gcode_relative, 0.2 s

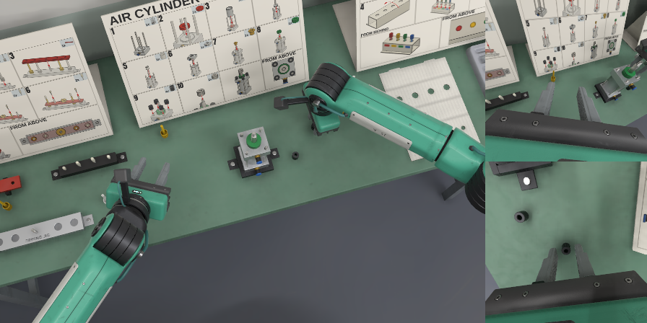R 736 -132 30, 0 1 -100, 100 1 0, 29. L 685 242 191, 72 -40 -57, -49 -87 -1, 38. Camera 291 169 1373, 29 -8 -95, -28 -96 0

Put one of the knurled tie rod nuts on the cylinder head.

T1 G91 G1 X-0.2 Y0.1 Z-3.8
